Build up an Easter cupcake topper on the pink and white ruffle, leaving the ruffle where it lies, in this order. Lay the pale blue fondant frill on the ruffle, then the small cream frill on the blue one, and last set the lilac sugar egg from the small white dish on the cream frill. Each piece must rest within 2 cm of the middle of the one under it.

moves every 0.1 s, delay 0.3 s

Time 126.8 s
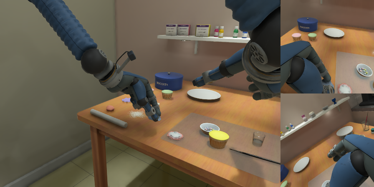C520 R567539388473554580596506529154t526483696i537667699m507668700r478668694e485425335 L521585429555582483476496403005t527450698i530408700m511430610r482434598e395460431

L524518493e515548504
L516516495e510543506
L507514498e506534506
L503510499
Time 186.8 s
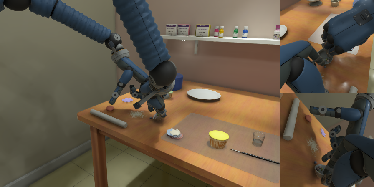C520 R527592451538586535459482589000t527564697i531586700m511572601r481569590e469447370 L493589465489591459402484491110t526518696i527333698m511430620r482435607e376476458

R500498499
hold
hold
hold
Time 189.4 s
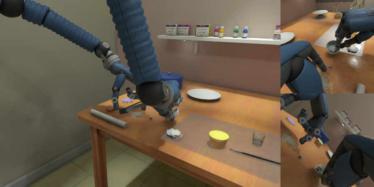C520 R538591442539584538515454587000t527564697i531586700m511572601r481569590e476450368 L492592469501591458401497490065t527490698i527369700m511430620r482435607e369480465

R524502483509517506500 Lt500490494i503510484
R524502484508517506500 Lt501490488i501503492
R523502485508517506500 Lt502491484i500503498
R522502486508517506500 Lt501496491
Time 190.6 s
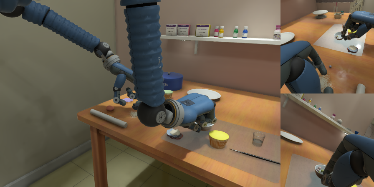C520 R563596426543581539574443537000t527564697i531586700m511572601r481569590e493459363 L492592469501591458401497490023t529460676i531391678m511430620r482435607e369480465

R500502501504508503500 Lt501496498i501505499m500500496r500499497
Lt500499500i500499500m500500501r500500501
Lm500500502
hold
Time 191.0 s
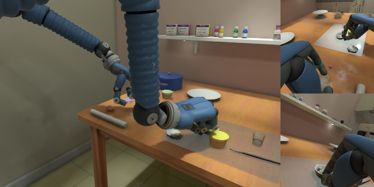C520 R565599426544581539583447516000t527564697i531586700m511572601r481569590e494462363 L492592469501591458401497490022t529459676i531393678m510430619r482435606e369480465

R499499499
Rt504511497i502487496
Rt501504499i500495499
Rt500499500i500501500
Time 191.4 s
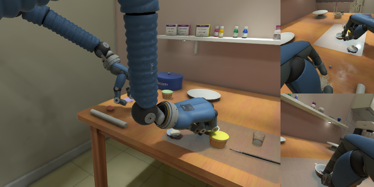C520 R565599426544581539584447515000t527564697i531586700m511572601r481569590e494461364 L492592469501591458401497490021t529458676i531392678m510430620r482435607e369480465

Rt500498500i500502500
R499500500t500497500i500503499
Rt500495500i500503499
Rt500491500i499506499m500498508r500498507
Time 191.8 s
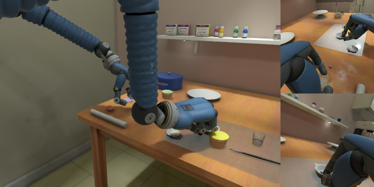C520 R565599426544581539583447515000t527563698i530588701m511572601r481569590e494461363 L492592469501591458401497490021t529458676i531392678m510430620r482435607e369480465

Rt500489501i499506500m500499506r500496510
Rt499488502i499503500m499498511r500497510
Rt499488502m499500507r500499508
R498500499t499488503m499502506r500500506
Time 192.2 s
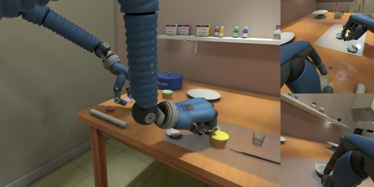C520 R565599426544581539583447515000t527561696i530593700m511571606r482567595e494462364 L492592469501591458401497490021t529458676i531392678m510430620r482435607e369481465

R498500499t498488503m500500504
R498500499t498488503m500500504
R498500499
R498500499t498489503m500500503
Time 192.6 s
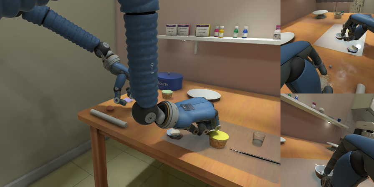C520 R566598426545581539583447515001t527557696i529595700m510571614r482565605e494461363 L492592469501591458401497490021t529458676i531392678m510430620r482435607e369481465

R498500499
hold
Rt498490502
hold
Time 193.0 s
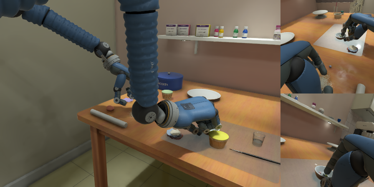C520 R566597426545581539583447515003t527554698i529595700m511571619r482565606e494461363 L492592469501591458401497490021t529458676i531392678m510430620r482435607e369481465

Rt498491502
R497500499 Lt500495500i500504500
R496490497e495496502 Lt500488500i501511501
R495478495500500501500e493484496 Lt500497499i500502499m500500499r500500499
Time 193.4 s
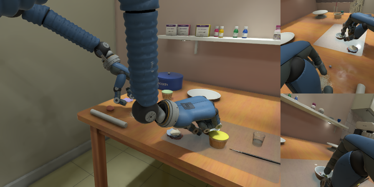C520 R566597426545581539583447515004t527553698i529595700m511570619r482565606e494460363 L492592469501591458401497490021t529458676i531392678m510430620r482435607e369481465

R502463490501500504500e499469480 Lt500501500i500502500m501500500r499500500
R513454485502500507500t501506499 L500497499t500501500i501505500m500500501r499500500
R528455478503499510500t501509498 L509497499503503499500t500498500i500504500r500500501
R538460475504498512500t501508498 L520498499507506499500t500496500i500504500
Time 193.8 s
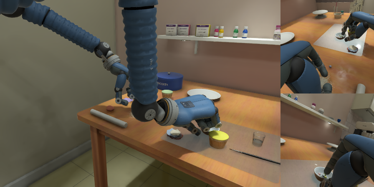C520 R565593425544581539584447515012t525545700i529595700m511570619r482565606e492454360 L492592469501590457400497491012t529452676i531398678m510430619r482435606e369480465

R547468472504498513500 L532499499510510499500t500495500i500502500
R552473472504498513500 L538500499511512499500
R554478471504499513500t500501500 L541499500512513498500t500501500m500500499
R554480472505499512500 L539499500512512497500t500498499i501505499m500500497r500500497
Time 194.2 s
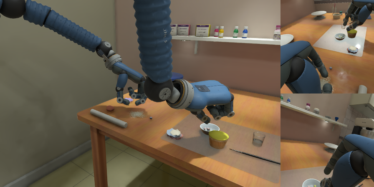C520 R575578418533584543590458514004t526553698i529595700m511570619r482565606e500439338 L497592470500592462400498495008t530450676i532402679m511430620r481435607e376483461

R551481473505499511500 L534498499511511497500t500498500i500501500m500499500r500500499
R549482474504500510500 L527498498510509497500t500497499i500502499m500500499r500500499
R542484478504500508500 L515498498t500499500i500498500m500500502r500500501
R533487483503500506500 L504498498i500498500m500500501r500500501
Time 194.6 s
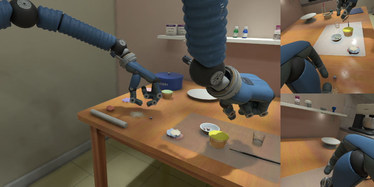C520 R594572408516586548596474514003t526554698i529595700m511570619r482565606e512438313 L512593471496597476401499512003t530447676i533406678m511430618r482435605e392496450

R519491489502500503500
hold
R500496499
L496499498500500500500
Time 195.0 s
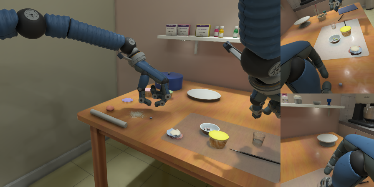C520 R608567400505586551598485515002t526555698i529595700m511570619r482565606e519442298 L518593471496598483402500519003t530446675i533404678m511430620r482435606e396500446

R499498499500501499500
hold
R499498499 L496498497501501500500
L495501493503505499500
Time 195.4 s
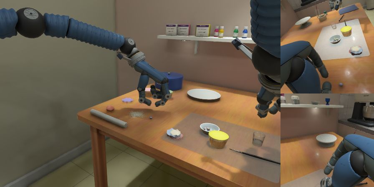C520 R609567400505585552598485515002t526555698i529595700m511570619r482565606e519442298 L518593471497598483402500518003t530446676i532403678m511430620r482435606e396500446

L495504488505510498500
L494509484507515497500
L494511482508518497500
L493513483508518497500
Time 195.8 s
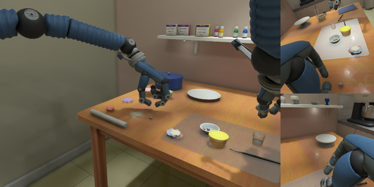C520 R609567399505585552598485514002t526555698i529595700m511570619r482565606e519442298 L518593470496599485403500522003t530446676i532403678m511430620r482435606e396500446

L494514485507517497500
L494515489505513497500
L495515491503508498500
L495514495
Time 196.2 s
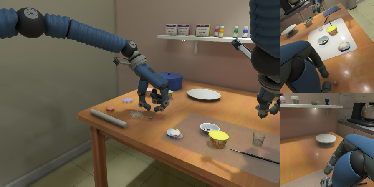C520 R609567399505585552598485514002t526555698i529595700m511570619r482565606e519442298 L517598465498600496410500543003t530446676i532403678m511430620r482435606e397500445

L496512497500501500500
L497507498
R499498500 L497502498500500500500
hold
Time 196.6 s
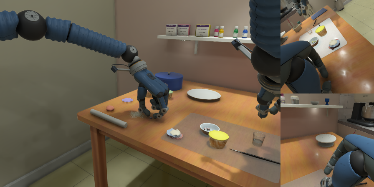C520 R609567399506585552598485514002t526555698i529595700m511570619r482565606e519441298 L517604463500600500415500552003t530446676i532403678m511430620r482435606e397503445

Li499499501
Li499499502
Lt500496501i500502502
L496500499i500503501
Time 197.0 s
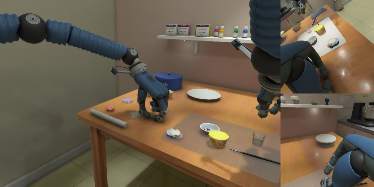C520 R610567399506585552598485514002t526555698i529595700m511570619r482565606e519442299 L517606463500600500415500552003t530446676i533404677m511430620r482435606e398505445

L496501499t500496500i501504500
Lt500496499i501505500
hold
Lt500497500i500504501
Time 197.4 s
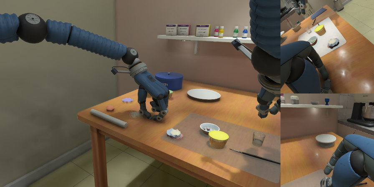C520 R610567399506585552598485514002t526555698i529595700m511570619r482565606e519442299 L517606463500600500415500552000t530442676i533407678m511430620r482435606e398505444

Lt500501500i499499500
Lt500499499i500501499m500500496r500500497
Lt500498499i500502500m500501495r500500495
Lm500501495r500500495
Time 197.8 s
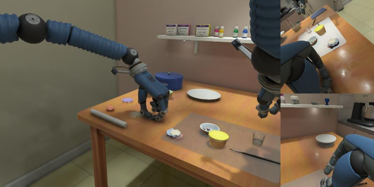C520 R610567399506585552598485514002t526555698i529595700m511570619r482565606e519442299 L517606463500600500415500552000t530439676i533411678m511430620r482435606e398505444

Lt500499500m500500495r500500495
Lt500499500m500500495r500500495
Lm500500495r500499496
Lm500499496r500498497
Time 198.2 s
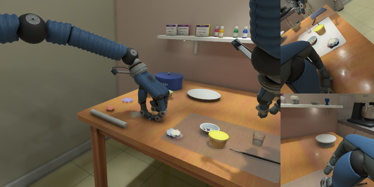C520 R610567399506585552598485514002t526555698i529595700m511570619r482565606e519442299 L517606463500600500415500552000t530438675i534413677m511430613r482435600e398505444

hold
hold
Lm500500499
L496498499m500500501
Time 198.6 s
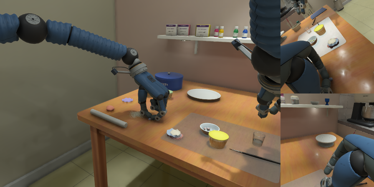C520 R610567399506585552598485514002t526555698i529595700m511570619r482565606e519442299 L517606463500600500415500552000t530437675i534413677m511429607r482433595e398505444

L496496499t500503500i500496501m500500503r500501505
L496493499t500507501i499492501m500498506r500501509
L496489499t500508501i499491501m500497507r500501509
L496487499m500500503r500501506
L497487499m500500503
R498497500 L497491498m500501502
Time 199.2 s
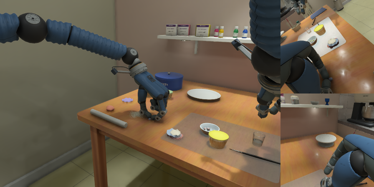C520 R610567400505585552598485514002t526555698i529595700m511570619r482565606e519442299 L517605463500600500415500552000t530442676i533407678m511428612r482435603e397503445

Lm500500503
Lm500501502
Lm500501502
Lm500501502
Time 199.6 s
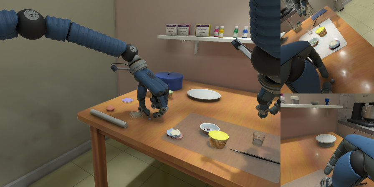C520 R609567399506585552598485514002t526555698i529595700m511570619r482565606e519442299 L517601463500600500415500552004t530446676i533404679m511428616r482435607e397501445

hold
L495499496500503500500
L493501492500507500500
L492505490500510500500
L492508491500510500500
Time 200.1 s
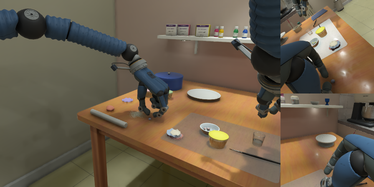C520 R609567400506585552598485514002t526555698i529595700m511570619r482565606e518441299 L517601463500600500415500553003t530446676i533404679m511430619r482435607e397501445

L493509494500507500500
L494508496500504500500
L495506497
hold
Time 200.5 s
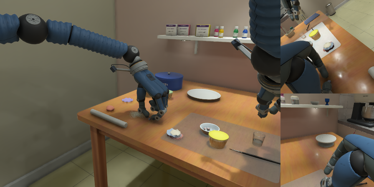C520 R609567400506585552598485514002t526555698i529595700m511570619r482565606e518441299 L515604460500600500422500563004t530446676i533404679m511430619r482435607e399507443

Li499499501
hold
hold
Lt500495500i500503501
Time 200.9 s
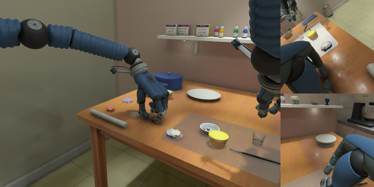C520 R609567400506585552598485514002t526555698i529595700m511570619r482565606e518441299 L515606460500600500423500564003t530446676i532404678m511430619r482435607e400510442

hold
L494500498t500495500i501504501
Lt500497500i501504501
Lt499497500i500504501
Lt500497500i500504501
Lt500500499i500500499r500500499
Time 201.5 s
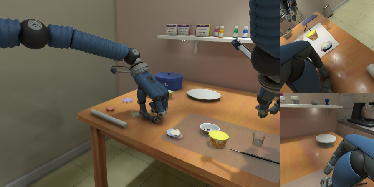C520 R609567400506585552598485514002t526555698i529595700m511570619r482565606e519442299 L515606460500600499423500564000t530441676i533408678m511430619r482435607e400509442

Lt501499498i500501499m500500495r500500496
Lm500501495r500500495
Lt500497499i500502500m500501495r500500495
Lm500500495r500500495
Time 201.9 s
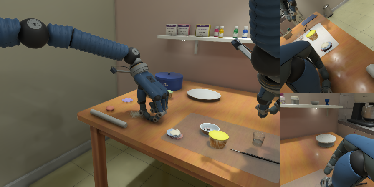C520 R609567400506585552598485514002t526555698i529595700m511570619r482565606e518442299 L515606460500600500423500564000t529440676i533410678m511429619r482435606e400509442

Lt500498500m500500495r500499495
Lm500500495
Lm500499497r500498497
hold
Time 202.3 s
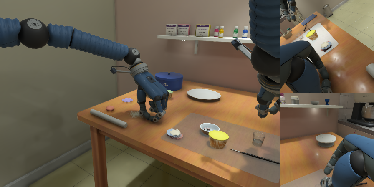C520 R609567400506585552598485514002t526555698i529595700m511570619r482565606e518442299 L515606460500600500423500564000t529439675i533411678m511430611r482435599e400509442

hold
L495497498
L495493498
L496487498
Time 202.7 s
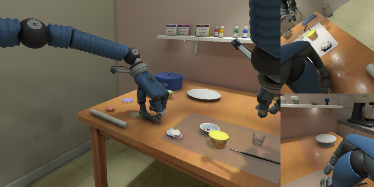C520 R609567400506585552598485514002t526555698i529595700m511570619r482565606e518442299 L515606460500600500423500564000t530439675i533411678m511429607r482433595e400509442

L498481497500498500500
L502473494499494500500r500500501
L507470489498489501500
L516470483497484501500i500502499
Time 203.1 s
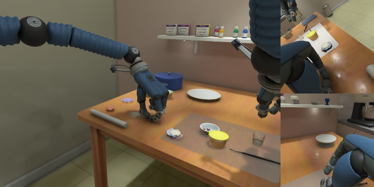C520 R609567400505585552598485514002t526555698i529595700m511570619r482565606e518441299 L515602460500600500423500564000t529439676i533411678m511429607r482433595e399506443

L524474477496481501500
L529481472495481501500r500500499
L531487469496481501500
L532493469496481501500
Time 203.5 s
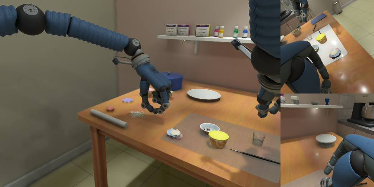C520 R609567400506585552598485514002t526555698i529595700m511570619r482565606e518441299 L521592454498600496412500548000t529439676i533411678m511429607r482433596e399495442

L532496469496481501500
L529499472497483500500
L523499476498485500500
L512499485499491499500
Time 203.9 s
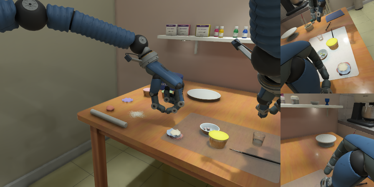C520 R609567400506585552598485514002t526555698i529595700m511570619r482565606e518441299 L534590443497599489403500525000t529439676i533411678m511429607r482433595e406493432

L504498493
hold
hold
hold
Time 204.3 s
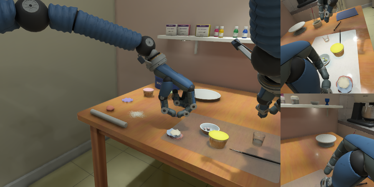C520 R609567400506585552598485514002t526555698i529595700m511570619r482565606e518441299 L541590436498599486401499512000t529439676i533411678m511429607r482433595e410493426

L496503489
L495509480
L494516473
L494519474
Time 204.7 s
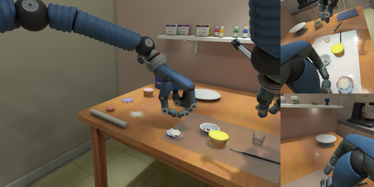C520 R609567400506585552598485514002t526555698i529595700m511570619r482565606e518441299 L541590436498599486401500512000t529439676i533411678m511429607r482433595e409492427

L495518481
R498498500 L496515489
L497511495
L497508498
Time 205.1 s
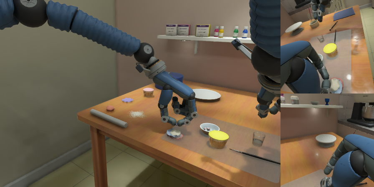C520 R609567400505585552598485514002t526555698i529595700m511570619r482565606e518441299 L540597427499599486401500512000t529439676i533411678m511429607r482433595e410489425

L498504499
hold
hold
L497498499
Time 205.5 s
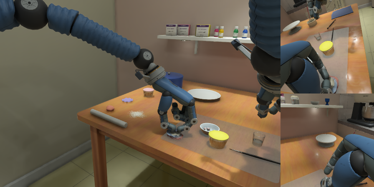C520 R609567400506585552598485514002t526555698i529595700m511570619r482565606e518441299 L539601426498599486401500512000t529439676i533411678m511429607r482433595e410492425

hold
Lt500499500
Li500501500
Lt500501500i500499500
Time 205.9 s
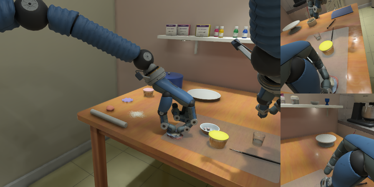C520 R609567399506585552598485514002t526555698i529595700m511570619r482565606e518441299 L539601425499599486401500512000t529439676i533411678m511429607r482433595e410492425

Lt500502500i500497500
Lt500504500i499496500
Lt500505500i499495500m500500503r500501505
Lt500504500m499498505r500502508
